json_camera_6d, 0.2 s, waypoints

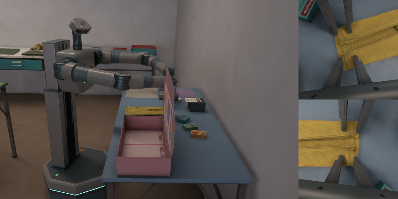R 132 89 1892, -1 80 60, 100 5 -4, 31. L 132 54 1984, -5 100 -3, -100 -5 4, 31. Base. Camera 752, 3 -94 -34
{"right": {"position": [0.132, 0.089, 1.892], "rotation": [0.065, -0.601, 0.797, 0.998, 0.051, -0.043], "gripper": 0.031}, "left": {"position": [0.132, 0.054, 1.984], "rotation": [-0.040, -0.031, -0.999, -0.998, -0.045, 0.041], "gripper": 0.031}, "base": [0.000, 0.000, 0.000]}

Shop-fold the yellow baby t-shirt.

{"right": {"position": [0.131, 0.094, 1.893], "rotation": [0.065, -0.601, 0.797, 0.998, 0.051, -0.043], "gripper": 0.031}, "left": {"position": [0.133, 0.059, 1.986], "rotation": [-0.040, -0.031, -0.999, -0.998, -0.045, 0.041], "gripper": 0.031}, "base": [0.000, 0.000, 0.000]}
